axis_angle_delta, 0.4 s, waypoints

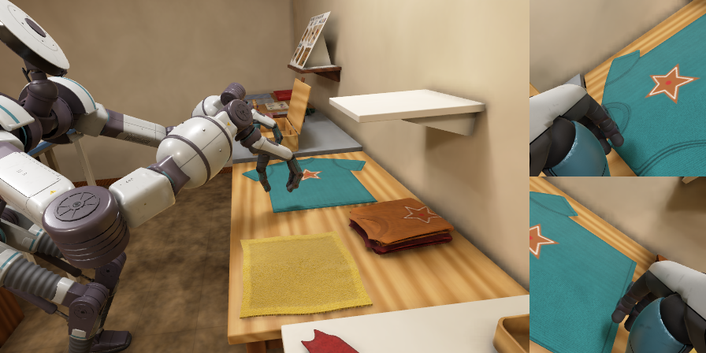R 847 -142 84, -1 0 -100, 100 -1 -1, 47, tips 21 24 153, 30 92 155, 6 92 154. L 843 240 82, 0 0 -100, -100 0 0, 47, tips 22 -24 153, 30 -92 155, 6 -92 154. Base. Camera 763 -1008 493, 5 92 -40, 99 -8 -7

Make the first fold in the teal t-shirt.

right position: 5.6 0.0 -4.7; rotation: 0.20 -0.98 -0.08 0.4; gripper: 4.8; thumb: 0.0 0.0 0.0; index: 0.0 0.0 0.0; middle: 0.0 0.0 0.0
left position: 5.8 -1.0 -3.7; rotation: 0.07 -1.00 -0.02 0.3; gripper: 4.7; thumb: 0.0 0.0 0.0; index: 0.0 0.0 0.0; middle: 0.0 0.0 0.0
base: 0.0 0.0 0.0
